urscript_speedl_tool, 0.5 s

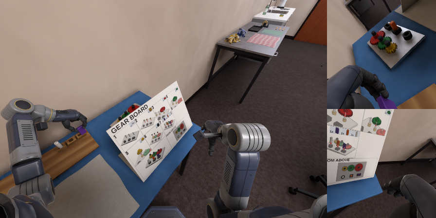R 184 467 273, 0 100 0, 0 0 100, 96, tips 15 -12 123, 21 106 124, 4 106 125, -13 107 122, -28 104 102. L -437 537 384, 2 100 -2, -68 0 -74, 21, tips 15 -28 125, 23 -63 125, 6 -66 126, -10 -42 56, -22 -42 51. Base. Head 0 46. Camera 1477, 0 72 70, 100 0 0

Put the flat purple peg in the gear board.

speedl(in_tool([0.000, 0.000, 0.000, 0.00, 0.00, 0.00]), a=5) # right
rq_move(0) # right
set_thumb([0.000, 0.000, 0.000]) # right
set_index([0.000, 0.000, 0.000]) # right
set_middle([0.000, 0.000, 0.000]) # right
set_ring([0.000, 0.000, 0.000]) # right
set_little([0.000, 0.000, 0.000]) # right
speedl(in_tool([0.107, -0.129, 0.002, 0.00, -0.01, 0.00]), a=5) # left
rq_move(239) # left
set_thumb([0.000, 0.000, 0.000]) # left
set_index([0.000, 0.000, 0.000]) # left
set_middle([0.000, 0.000, 0.000]) # left
set_ring([0.001, -0.002, -0.001]) # left
set_little([0.000, 0.000, 0.000]) # left
set_base([0.000, 0.000, 0.000])
set_head([0.00, 0.00])
